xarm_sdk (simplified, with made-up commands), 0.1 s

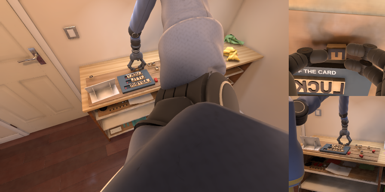R 599 -776 27, 1 0 -100, -60 -80 -1, 30, tips 0 -27 158, 15 25 160, -15 25 159. Base. Head -59 51. Camera 95 -74 708, 32 -53 -78, -86 -52 0
arm.set_servo_cartesian([599.2, -775.6, 26.5, -179.6, -0.8, -37.2])
arm.set_gripper_position(165)
arm.move_thumb(0.0, -27.3, 158.1)
arm.move_index(15.2, 24.8, 159.7)
arm.move_middle(-15.2, 24.8, 159.4)
base.move(0.0, 0.0, 0.0)
head.move(-58.8, 50.9)

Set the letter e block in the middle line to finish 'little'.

arm.set_servo_cartesian([599.4, -776.3, 36.2, -179.9, -0.6, -37.2])
arm.set_gripper_position(147)
arm.move_thumb(0.0, -26.1, 158.0)
arm.move_index(15.2, 22.8, 159.7)
arm.move_middle(-15.2, 24.7, 159.4)
head.move(-58.7, 50.9)
